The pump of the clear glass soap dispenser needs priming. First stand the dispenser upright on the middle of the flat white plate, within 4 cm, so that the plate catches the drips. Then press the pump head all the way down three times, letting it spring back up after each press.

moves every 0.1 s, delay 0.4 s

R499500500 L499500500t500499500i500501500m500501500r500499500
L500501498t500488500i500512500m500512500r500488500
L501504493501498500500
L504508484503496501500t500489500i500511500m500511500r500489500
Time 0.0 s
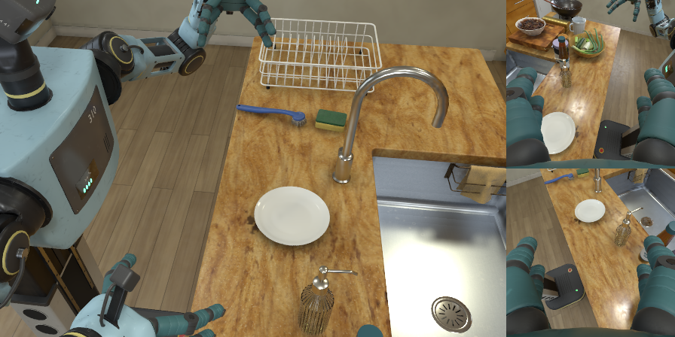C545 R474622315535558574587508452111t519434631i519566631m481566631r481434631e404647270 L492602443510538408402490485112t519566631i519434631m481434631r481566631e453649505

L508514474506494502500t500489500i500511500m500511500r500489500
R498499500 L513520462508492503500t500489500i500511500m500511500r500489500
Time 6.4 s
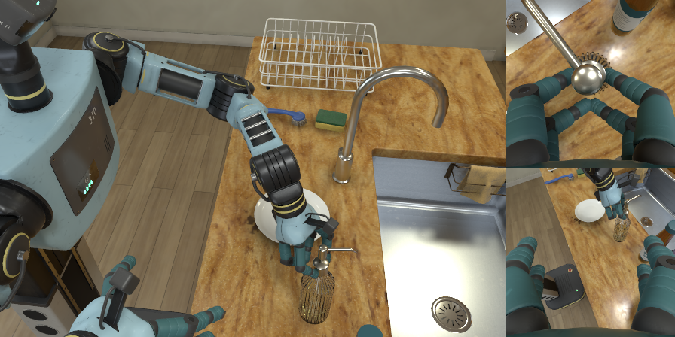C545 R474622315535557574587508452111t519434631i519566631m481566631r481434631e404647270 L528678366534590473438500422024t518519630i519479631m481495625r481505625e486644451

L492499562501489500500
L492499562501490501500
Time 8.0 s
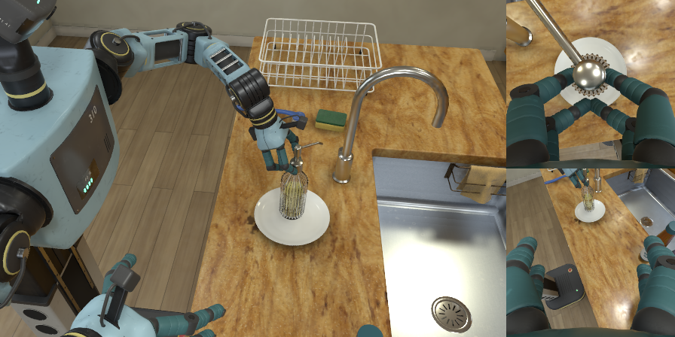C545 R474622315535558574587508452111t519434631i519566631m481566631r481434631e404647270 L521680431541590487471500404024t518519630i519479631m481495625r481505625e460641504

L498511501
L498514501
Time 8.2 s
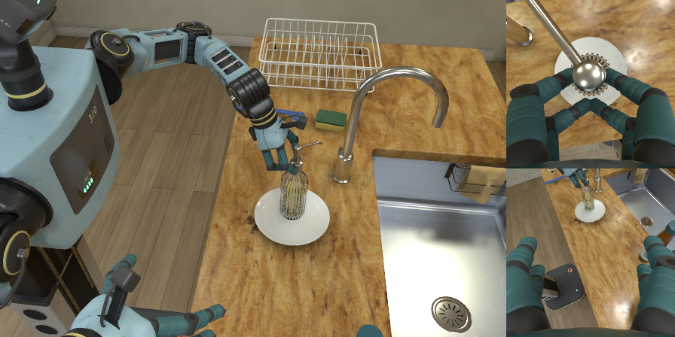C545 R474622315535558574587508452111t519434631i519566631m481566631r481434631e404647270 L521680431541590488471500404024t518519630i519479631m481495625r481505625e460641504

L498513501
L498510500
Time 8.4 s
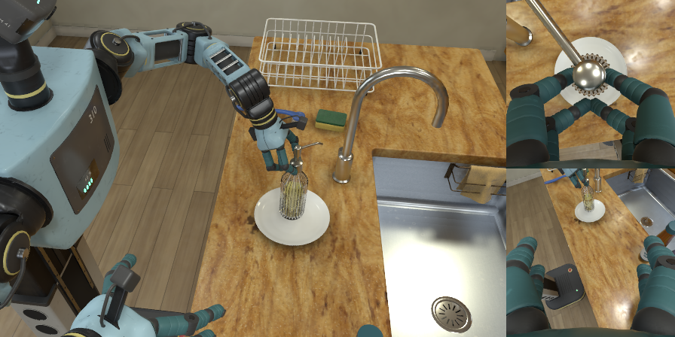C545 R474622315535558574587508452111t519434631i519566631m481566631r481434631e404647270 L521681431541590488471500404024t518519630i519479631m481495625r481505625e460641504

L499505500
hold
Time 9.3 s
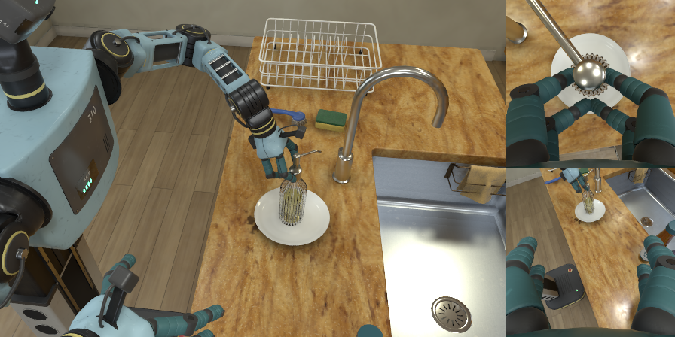C545 R473622315535558574587508452111t519434631i519566631m481566631r481434631e404647270 L520687431541590488471500404024t518519630i519480631m481495625r481505625e459643504

Lt501510500i500490500m500484503r500515503
L499497501t501517500i500485500m500477504r500522504
L498493501t500514500i500490500m500478504r500522504
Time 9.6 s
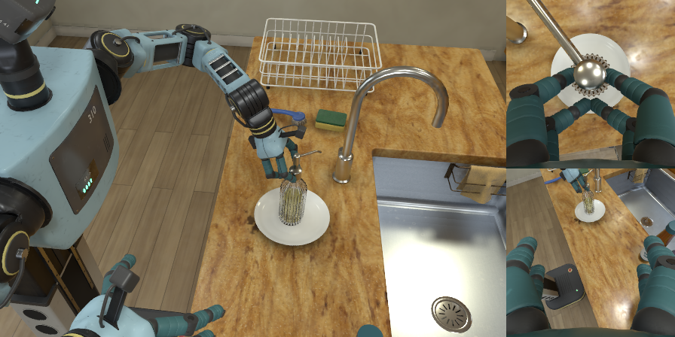C545 R474622315535558574587508452111t519434631i519566631m481566631r481434631e404647270 L520687431541590488471500404027t518521630i519478631m481494626r481507626e459643504

L497487501t500505500m500484503r500516503
L496477502m500491502r500510502
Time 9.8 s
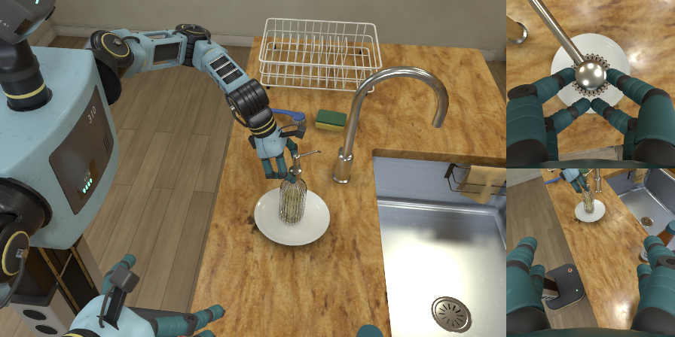C545 R474622315535558574587508452111t519434631i519566631m481566631r481434631e404647270 L520687431541590488471500404031t518523631i519476631m481492626r481508626e459643504

L495468502m500495501
L496460503m500497500
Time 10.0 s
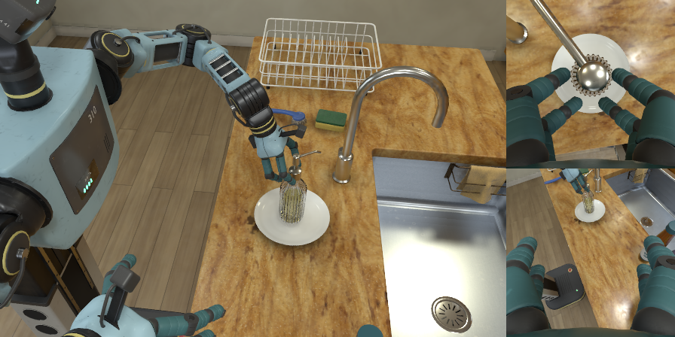C545 R474622315535558574587508452111t519434631i519566631m481566631r481434631e404647270 L520686431541590488471500404050t519534631i519468631m481479629r481521629e459642504

L499456502m500498500
L506458500r500501500
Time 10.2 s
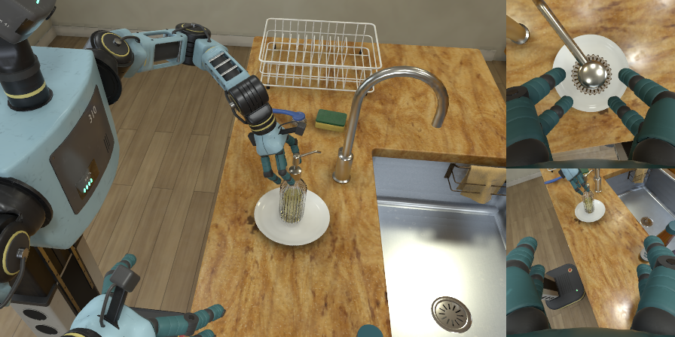C545 R474622315535558574587508452111t519434631i519566631m481566631r481434631e404647270 L520684431541590487471500404056t519537631i519465631m481469630r481531630e459642504

L513464497501499501500
L514473496
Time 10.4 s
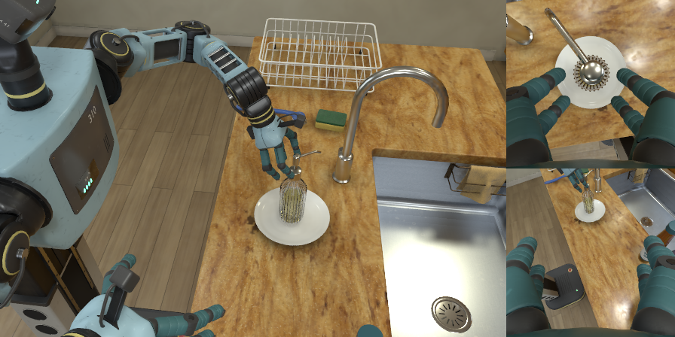C545 R474622315535558574587508452111t519434631i519566631m481566631r481434631e404647270 L519678432541590487471500404054t519536631i519465631m481467631r481534631e460640505

L512482496
L506490498
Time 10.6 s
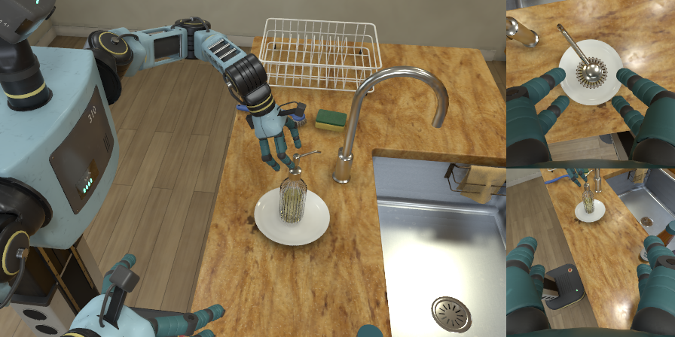C545 R474622315535558574587508452111t519434631i519566631m481566631r481434631e404647270 L519670432541590487471500404054t519535631i519465631m481466631r481534631e461638505

hold
hold
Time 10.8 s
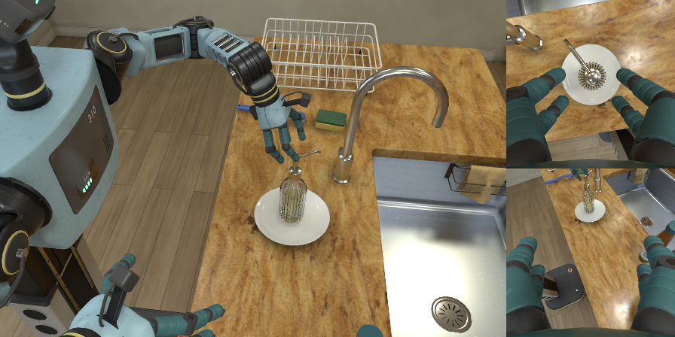C545 R473622315535558574587508452111t519434631i519566631m481566631r481434631e404647270 L522664431541591488472500404054t519535631i519465631m481466631r481535631e464637503

hold
hold
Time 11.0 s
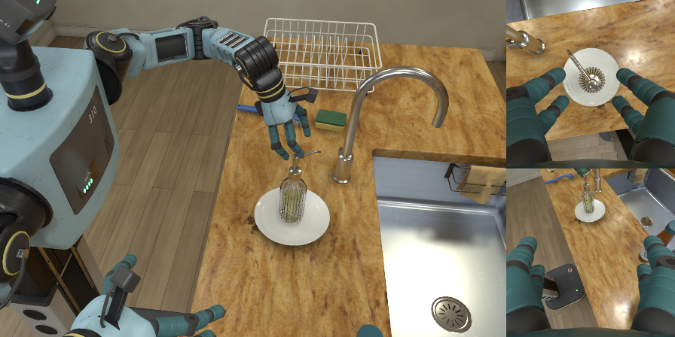C545 R474622315535558574587508452111t519434631i519566631m481566631r481434631e404647270 L524662430540591489472500404054t519535631i519465631m481466631r481535631e466636501

hold
Lt500496502i500501501m500501501r500499501
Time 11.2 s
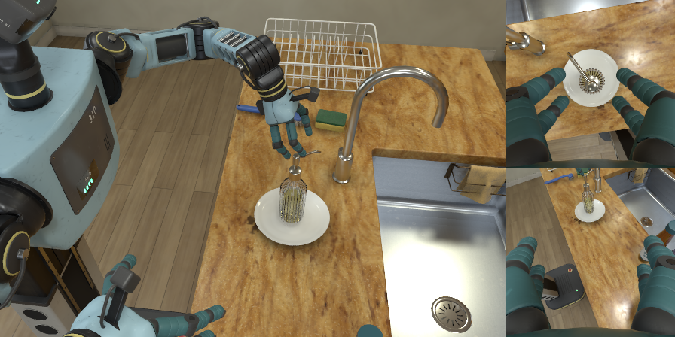C545 R474622315535558574587508452111t519434631i519566631m481566631r481434631e404647270 L525661430540591489472500404054t519535631i519465631m481466631r481535631e467636500

Lt500480504i500506505m500506504r500494505
Lt500460502i500515508m500515508r500485508
Lt500444492i500520508m500520508r500480507
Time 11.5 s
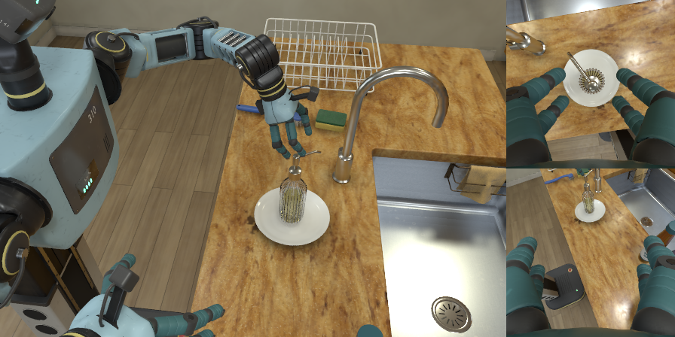C545 R474622315535558574587508452111t519434631i519566631m481566631r481434631e404647270 L525661430541591489472500404054t519535631i519465631m481466631r481535631e467636500

Lt500448484i500518505m500518505r500482504
hold
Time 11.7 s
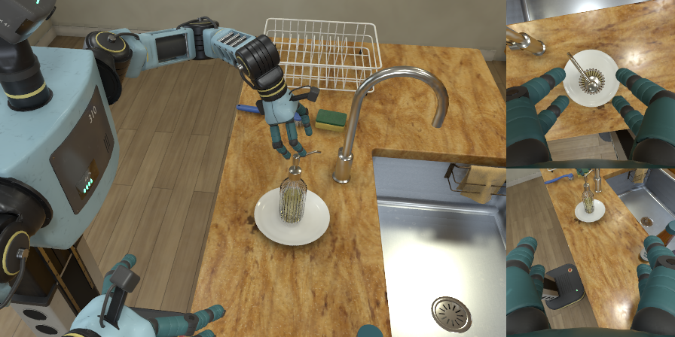C545 R474622315535558574587508452111t519434631i519566631m481566631r481434631e404647270 L525661430540591489472500404052t519534632i519465631m481466631r481534632e467636500

Li500510500m500506500
Lt499491493i500509499r500497500
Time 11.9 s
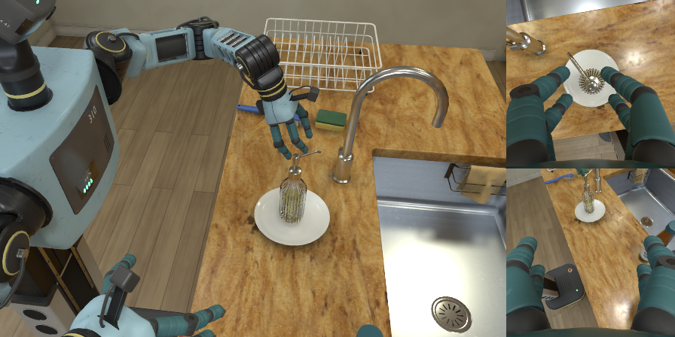C545 R474622315535558574587508452111t519434631i519566631m481566631r481434631e404647270 L525661430541591489472500404022t519510635i519472637m481472636r481528637e467636500

Lt497497497i500517495m500505495r500492494
Lt488508500i500517483m500502484r500498484
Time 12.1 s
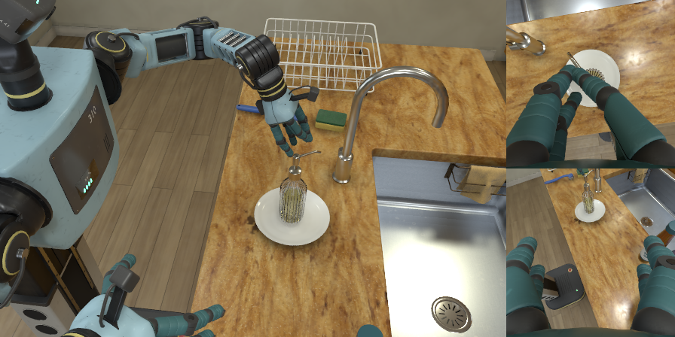C545 R474622315535558574587508452111t519434631i519566631m481566631r481434631e404647270 L525661430541591489472500404000t519484630i519473641m481483640r481517639e467636500

Lt485518503i500514473m500500471r500500471
Lt488515501i500511468m500497473r500504473
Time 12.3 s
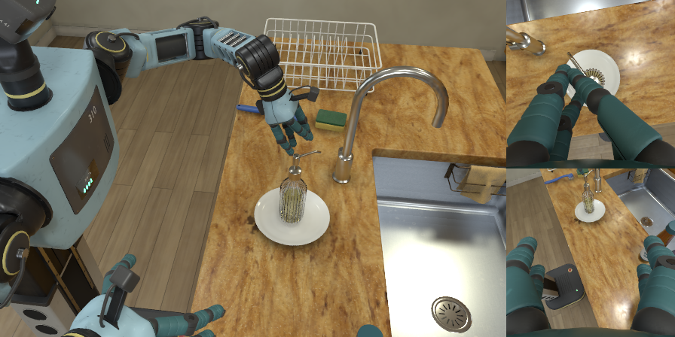C545 R474622315535558574587508452111t519434631i519566631m481566631r481434631e404647270 L525661430541591489472500404000t519481629i519470641m481487640r481513639e467636500

Li500507478r500504481
Lt496506500i500504486m500497491
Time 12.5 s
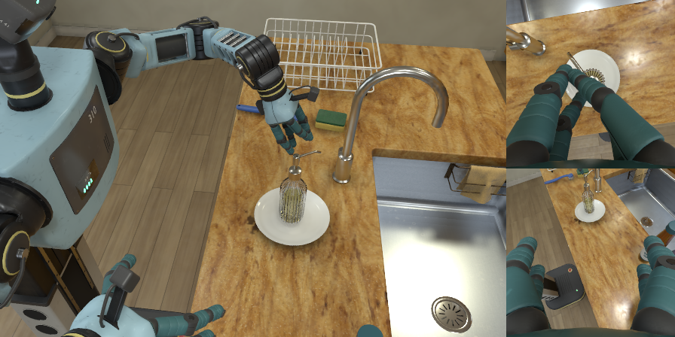C545 R474622315535558574587508452111t519434631i519566631m481566631r481434631e404647270 L525661430541591489472500404000t517483630i519473640m481489638r481509637e467636500

Lt497503500i500499494m500497497r500504497
Li500499496m500498497r500502497
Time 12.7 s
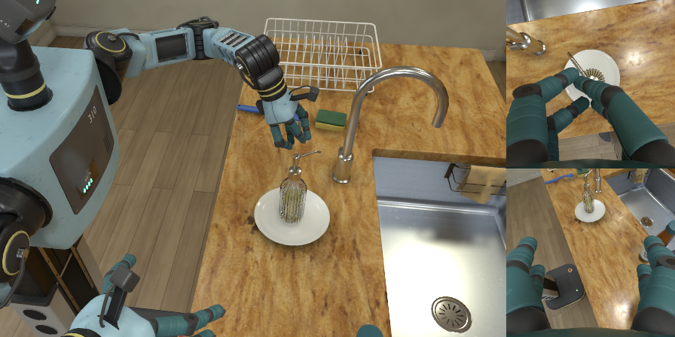C545 R474622315535558574587508452111t519434631i519566631m481566631r481434631e404647270 L525661430541591489472500404000t507493631i519483626m481491623r481509622e467636500

L499502500t499499500i500499498m500500496r500501497
L498506500
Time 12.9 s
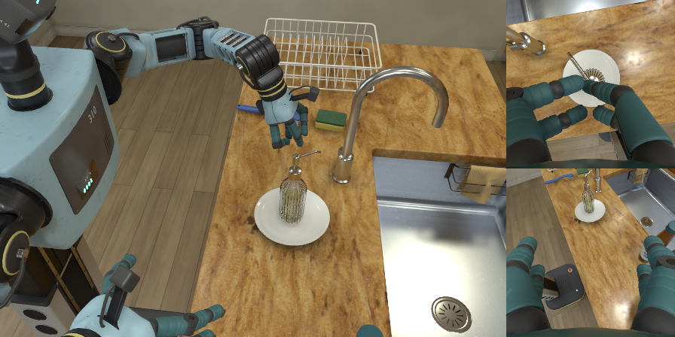C545 R474622315535558574587508452111t519434631i519566631m481566631r481434631e404647270 L525661430541591489472500404000t504498631i519486611m481489611r481511610e467636500

L497511500
L497517500t499500501i500501499
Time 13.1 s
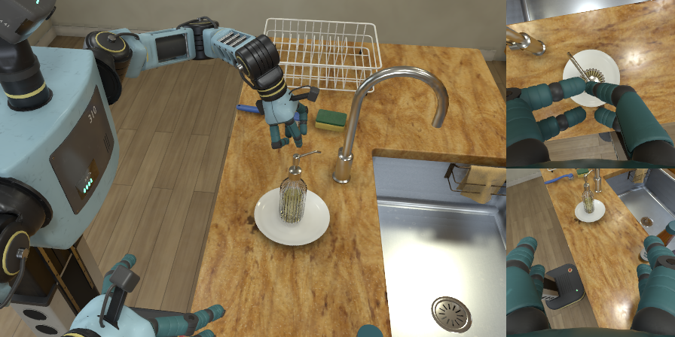C545 R474622315535558574587508452111t519434631i519566631m481566631r481434631e404647270 L525661430541591489472500404000t502501632i519487608m481487609r481513609e467636500

L498521499
L499522499
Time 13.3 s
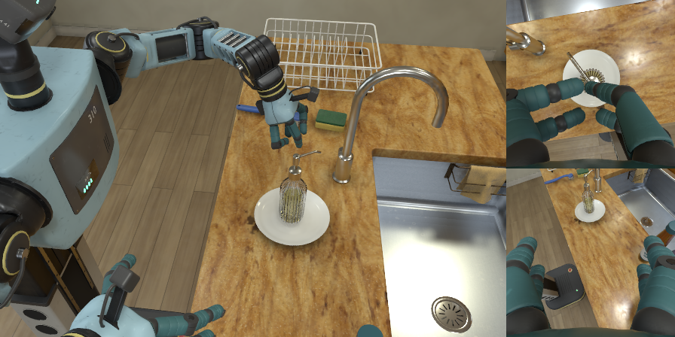C545 R474622315535558574587508452111t519434631i519566631m481566631r481434631e404647270 L525661430541591489472500404000t502500632i519486607m481487607r481513607e467636500

L499519498
L499516498
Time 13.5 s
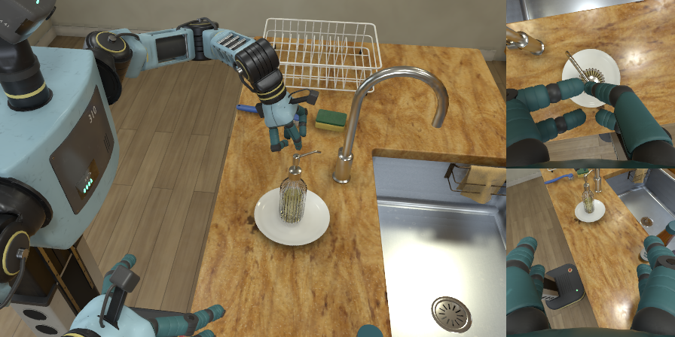C545 R474622315535558574587508452111t519434631i519566631m481566631r481434631e404647270 L524663430541591489472500404000t502500632i519486606m481488606r481513606e467637500

L499513499t500501500
L500510500
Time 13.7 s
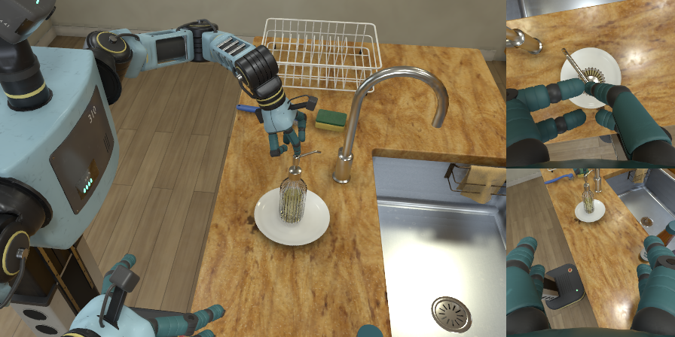C545 R474622315535558574587508452111t519434631i519566631m481566631r481434631e404647270 L524667430541591489472500404000t501500633i519487606m481488605r481513606e466638500

hold
Lt500506502
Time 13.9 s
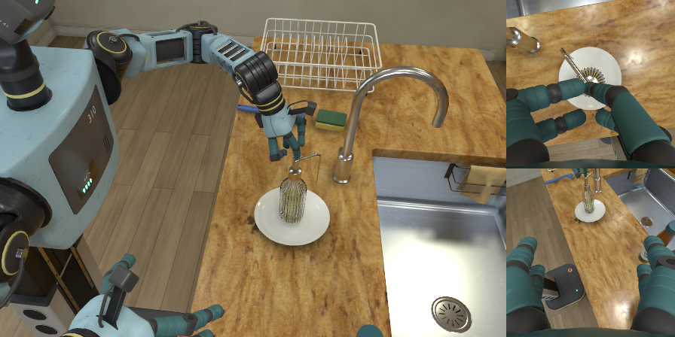C545 R473622315535558574587508452111t519434631i519566631m481566631r481434631e404647270 L524670429541591489472500404000t501498632i519487606m481488605r481513606e466639501

hold
Lt500508503
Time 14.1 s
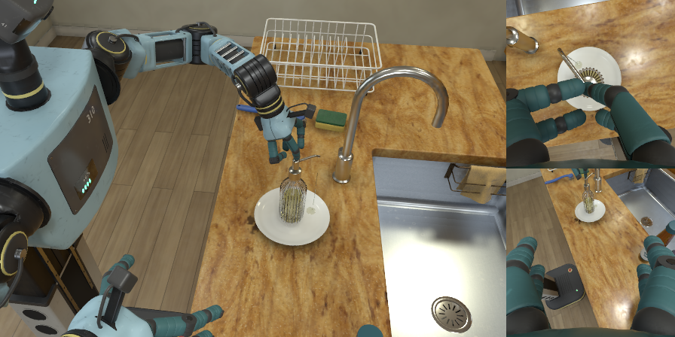C545 R473622315535557574587508452111t519434631i519566631m481566631r481434631e404647270 L524671429541590488472500404000t501495631i519487606m481488605r481513606e466640500

Lt499509504
Lt499510504
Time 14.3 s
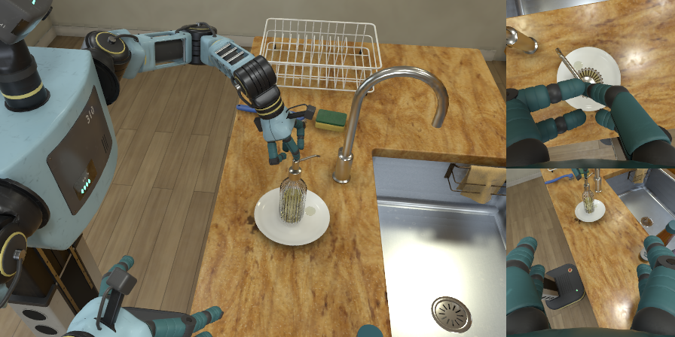C545 R473622315535557574587508452111t519434631i519566631m481566631r481434631e404647270 L524671428541590489472501404000t501494630i519487606m481488605r481513606e466640500

Lt499510504
hold
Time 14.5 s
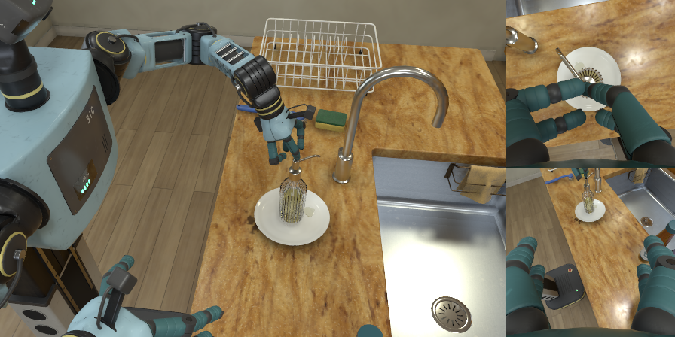C545 R473622315535557574587508452111t519434631i519566631m481566631r481434631e404647270 L524671428541590489472501404000t502495630i519487606m481488605r481513606e466640500

L500502504
L500494507t499510504
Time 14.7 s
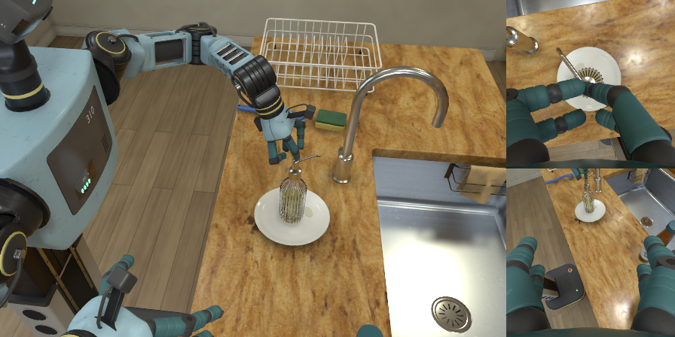C545 R473622315535557574587508452111t519434631i519566631m481566631r481434631e404647270 L524671429541590489472501404000t502495630i519487606m481488605r481513606e466640500

L501487507t499511504
L500482505
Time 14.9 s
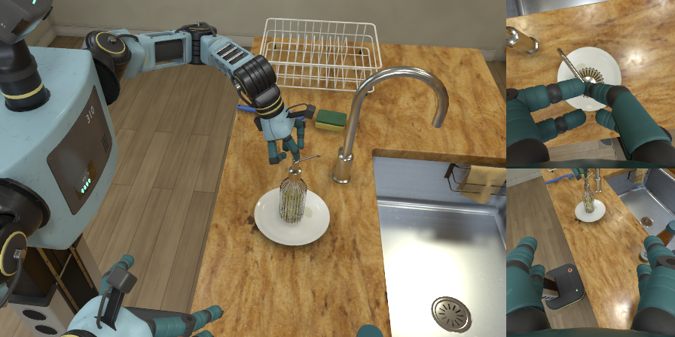C545 R473622315535557574587508452111t519434631i519566631m481566631r481434631e404647270 L524671429541590489472501404000t502496631i519487606m481488605r481513606e466640500

L499485502t500507502
Lt500505501
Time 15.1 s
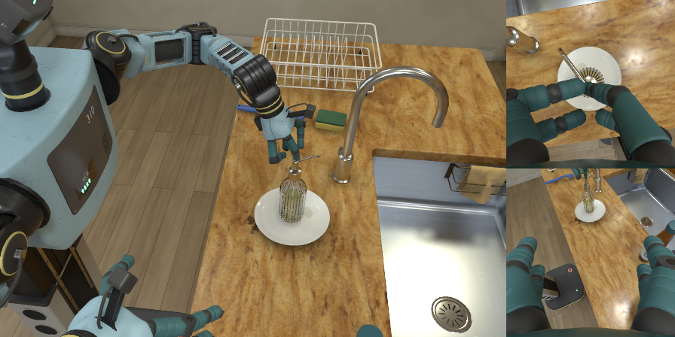C545 R473622315535557574587508452111t519434631i519566631m481566631r481434631e404647270 L524670429541591489472501404000t501498631i519487606m481488605r481513606e466640500

L498501500t500497499
L498510501t500493498
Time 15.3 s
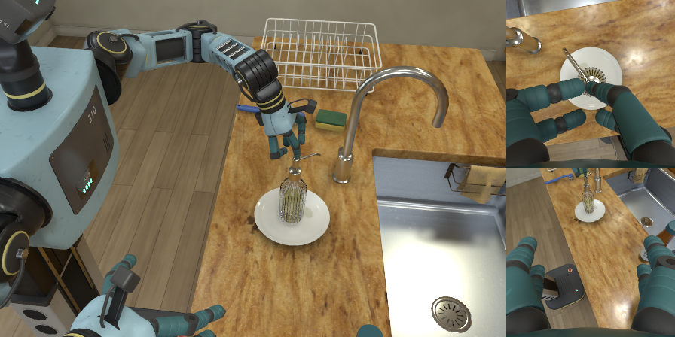C545 R474622315535558574587508452111t519434631i519566631m481566631r481434631e404647270 L524668430541591489472500404000t501503634i519487606m481488605r481513606e465639501

L499517499t500492498
L499521495t500496499
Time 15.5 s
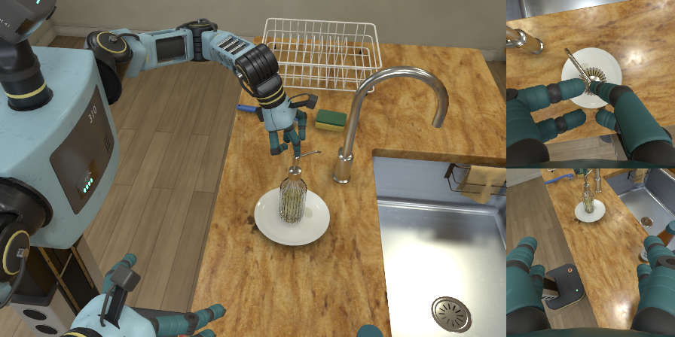C545 R474622315535558574587508452111t519434631i519566631m481566631r481434631e404647270 L524665431541591489472500404004t501507635i519487606m481488605r481513606e466638501

L499518495t500498499
L499513497
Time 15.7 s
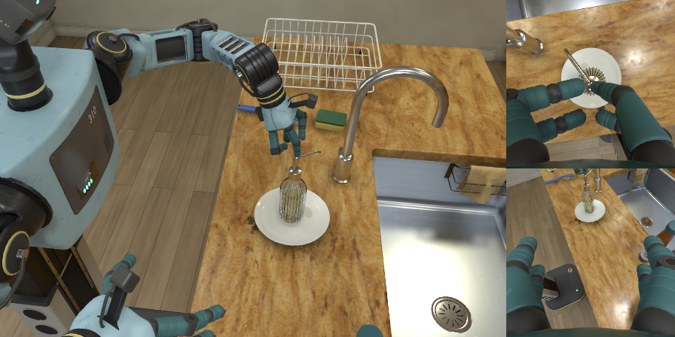C545 R474622315535558574587508452111t519434631i519566631m481566631r481434631e404647270 L524666430541591489472500404003t501506634i519487606m481488605r481513606e466638501

Lt500501500
Lt500504501
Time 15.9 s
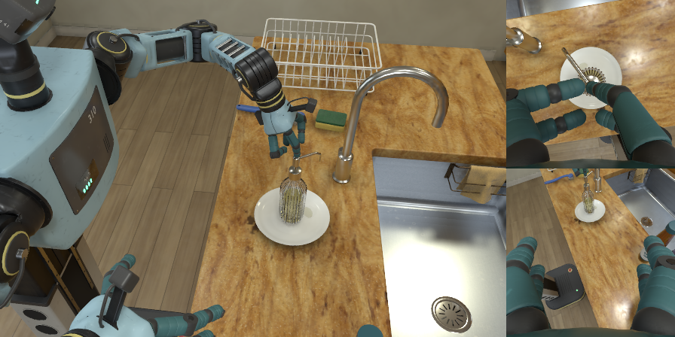C545 R473622315535558574587508452111t519434631i519566631m481566631r481434631e404647270 L524669430541591488472500404000t501501633i519487606m481488605r481513606e465638501

L501501505t500505502
L501493509
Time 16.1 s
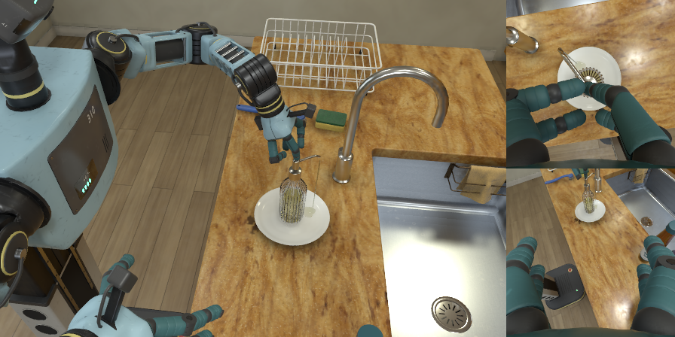C545 R473622315535558574587508452111t519434631i519566631m481566631r481434631e404647270 L524670429541590488472500404000t501497631i519487606m481488605r481513606e466640500

L501486509t500506503
L500483507
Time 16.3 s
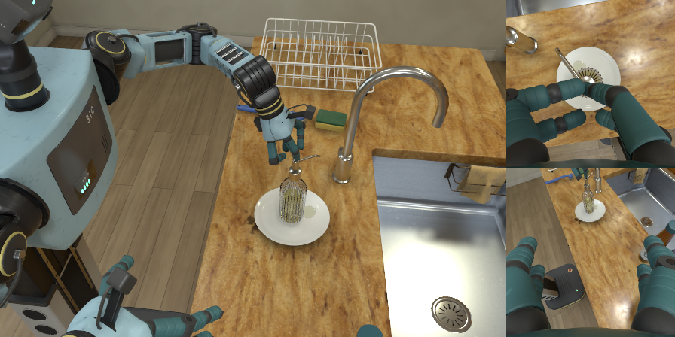C545 R473622315535557574587508452111t519434631i519566631m481566631r481434631e404647270 L524671428541590489472501404000t501495630i519487606m481488605r481513606e466640500

L499486504t500504501
hold
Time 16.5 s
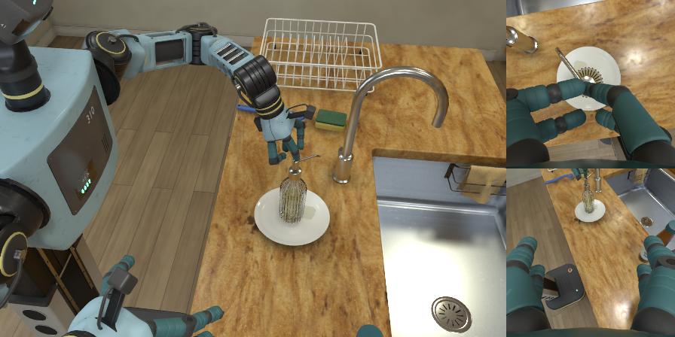C545 R473622315535557574587508452111t519434631i519566631m481566631r481434631e404647270 L524670429541591489472500404000t502497631i519487606m481488605r481513606e466640500

L499501501t500499500
L499510500t500498499
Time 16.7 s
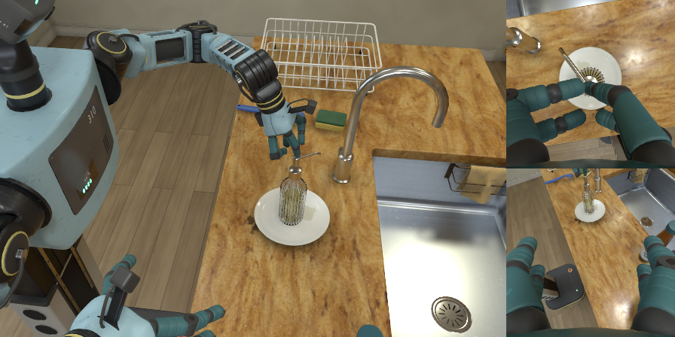C545 R474622315535558574587508452111t519434631i519566631m481566631r481434631e404647270 L524668430541591488472500404000t501500632i519487606m481488605r481513606e465639501

L499517498t500497499
L498521495
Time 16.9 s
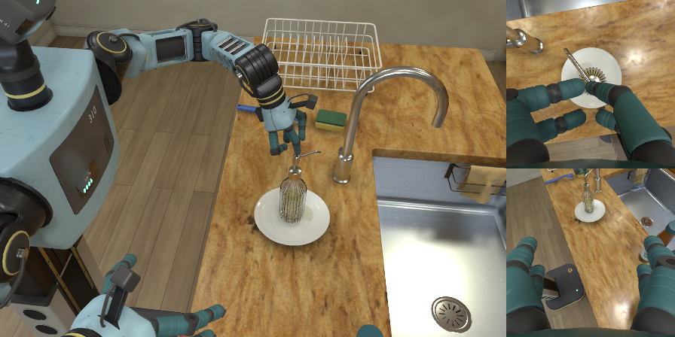C545 R474622315535558574587508452111t519434631i519566631m481566631r481434631e404647270 L524666431541591489472500404000t502502633i519487606m481488605r481513606e466638501

L498518495
Lt500500501
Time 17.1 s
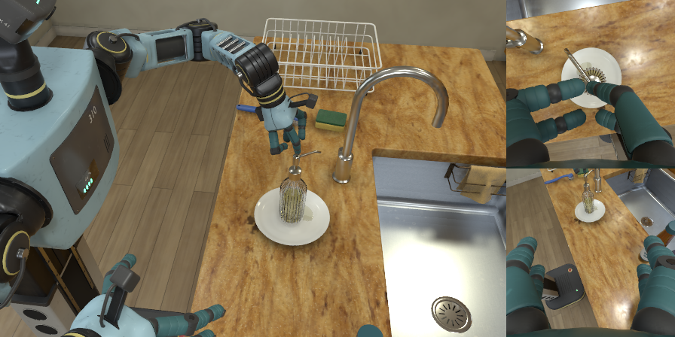C545 R474622315535558574587508452111t519434631i519566631m481566631r481434631e404647270 L524666431541591489472500404000t501502633i519487606m481488605r481513606e466638501

Lt499503502
Lt499506503
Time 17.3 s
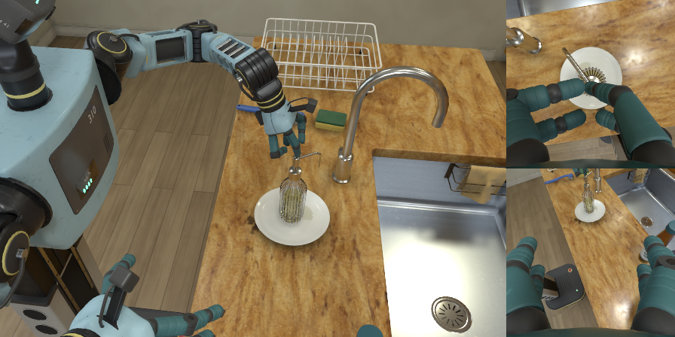C545 R473622315535558574587508452111t519434631i519566631m481566631r481434631e404647270 L524669430541591489472500404000t501499632i519487606m481488605r481513606e465638501

Lt499506502
Lt499509503
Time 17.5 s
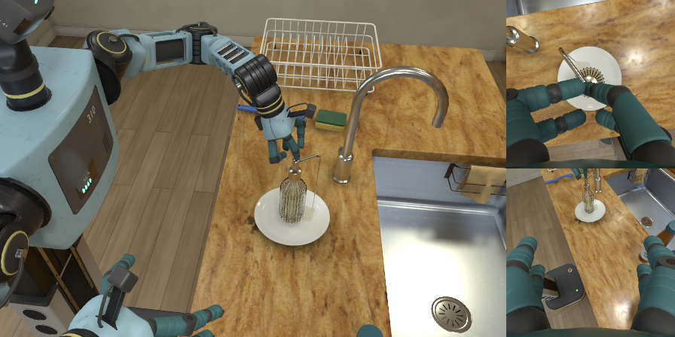C545 R473622315535558574587508452111t519434631i519566631m481566631r481434631e404647270 L524671429541590489472500404000t502495630i519487606m481488605r481513606e465640500

Lt499510504
L500506502t499509504
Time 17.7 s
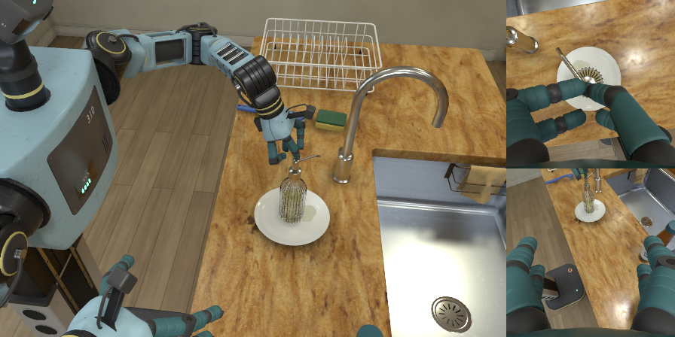C545 R473622315535557574587508452111t519434631i519566631m481566631r481434631e404647270 L524671428541590489472501404000t502493630i519487606m481488605r481513606e466640500

Lt499510504
hold
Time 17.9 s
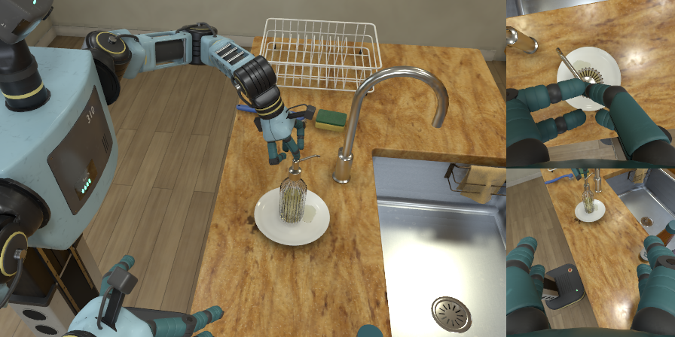C545 R473622315535557574587508452111t519434631i519566631m481566631r481434631e404647270 L524671428541590489472501404000t502493630i519487606m481488605r481513606e466640500

L500507501t499513504
L500506501t499511504
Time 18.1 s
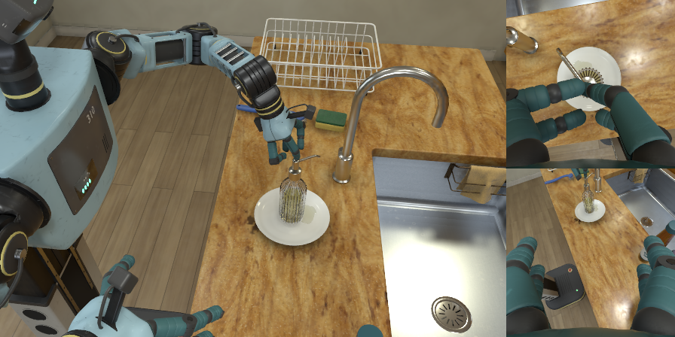C545 R473622315535558574587508452111t519434631i519566631m481566631r481434631e404647270 L524671429541590489472501404000t501494630i519487606m481488605r481513606e466640500

L500501502t499512504
L500494502t499513504
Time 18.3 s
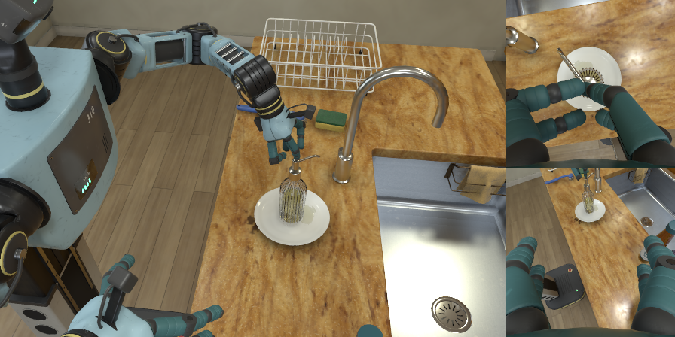C545 R473622315535558574587508452111t519434631i519566631m481566631r481434631e404647270 L524671429541590489472501404000t501494630i519487606m481488605r481513606e466640500

L500482503t499513504
L497470504t499511503
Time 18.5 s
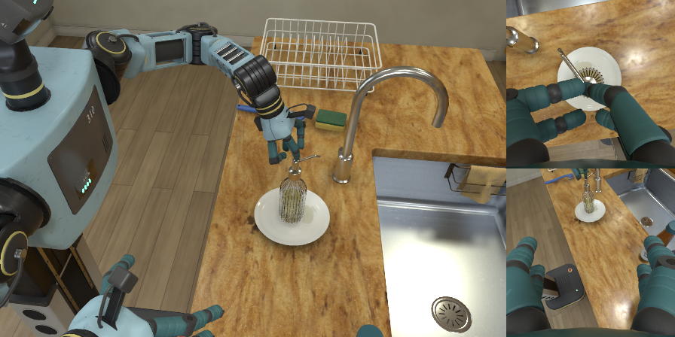C545 R473622315535558574587508452111t519434631i519566631m481566631r481434631e404647270 L524671429541590489472501404000t501495631i519487606m481488605r481513606e466640500

L489460505
L479453508t500500499
